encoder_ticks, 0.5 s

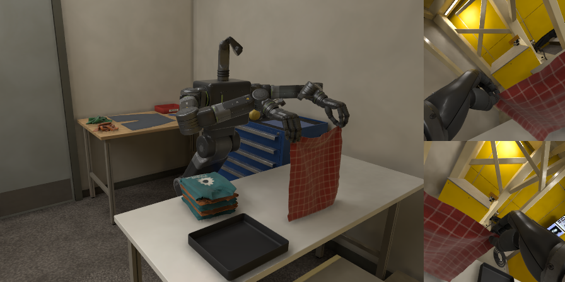R joints 82 36 -70 104 29 -77 65, 607 -129 1146, 46 0 -89, 89 -1 46, 0, tips 15 43 123, 21 55 125, 4 50 126, -12 47 122, -28 49 109. L joints 96 44 -86 105 37 -68 70, 606 166 1160, 45 0 -89, -89 0 -45, 0, tips 15 -45 122, 21 -55 126, 4 -54 124, -13 -51 122, -27 -52 109. Torso joints 342. Base. Camera 1345 -1079 1482, -77 57 -29, 60 80 2
2984,2462,1250,3234,2375,1174,2787,0,15,43,123,21,55,125,4,50,126,-12,47,122,-28,49,109,3142,2545,1075,3243,2473,1271,2846,0,15,-45,122,21,-55,126,4,-54,124,-13,-51,122,-27,-52,109,342,0,0,2048

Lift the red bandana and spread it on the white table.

2965,2493,1244,3314,2388,1128,2818,0,17,56,118,20,46,122,5,44,123,-12,47,122,-28,49,109,3127,2580,1078,3329,2486,1223,2872,0,17,-54,118,20,-46,122,4,-53,123,-13,-51,122,-27,-53,109,342,0,0,2048
